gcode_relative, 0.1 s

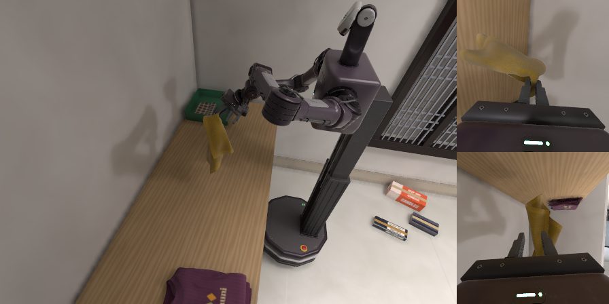R 538 -82 312, 32 89 -33, -95 30 -10, 34. L 561 118 500, 71 0 -71, 71 0 71, 10. Base. Camera 338 998 1145, 14 -70 -70, -98 -21 2

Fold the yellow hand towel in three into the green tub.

T1 G91 G1 X-5.5 Y3.4 Z-2.7 A2.0 B1.3 C0.3 S38.0
T2 G91 G1 X0.0 Y0.0 Z0.0 A0.0 B0.0 C0.0 S5.4
